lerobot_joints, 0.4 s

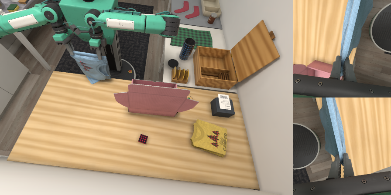R joints 104 27 -70 126 -82 96 13, 424 -28 255, 26 17 -95, 97 -5 25, 7. L joints 125 43 -92 130 108 -89 -3, 430 139 255, 25 -1 -97, -97 0 -25, 7. Torso joints 514. Base. Camera 991 431 888, -46 1 -89, -10 99 7
{"right_j1.pos": 104.0, "right_j2.pos": 27.2, "right_j3.pos": -70.4, "right_j4.pos": 126.5, "right_j5.pos": -81.8, "right_j6.pos": 96.5, "right_j7.pos": 12.7, "right_grip.pos": 7, "left_j1.pos": 125.0, "left_j2.pos": 43.0, "left_j3.pos": -92.0, "left_j4.pos": 130.5, "left_j5.pos": 108.3, "left_j6.pos": -89.1, "left_j7.pos": -3.2, "left_grip.pos": 6, "t1.pos": 513.6, "forward.pos": 0.0, "left.pos": 0.0, "turn_left.pos": 0.0}

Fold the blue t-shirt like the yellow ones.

{"right_j1.pos": 98.3, "right_j2.pos": 28.2, "right_j3.pos": -73.0, "right_j4.pos": 123.3, "right_j5.pos": -82.9, "right_j6.pos": 94.5, "right_j7.pos": 7.5, "right_grip.pos": 7, "left_j1.pos": 118.9, "left_j2.pos": 42.4, "left_j3.pos": -94.9, "left_j4.pos": 127.2, "left_j5.pos": 106.6, "left_j6.pos": -87.8, "left_j7.pos": -6.5, "left_grip.pos": 7, "t1.pos": 513.7, "forward.pos": 0.0, "left.pos": -0.2, "turn_left.pos": 0.0}
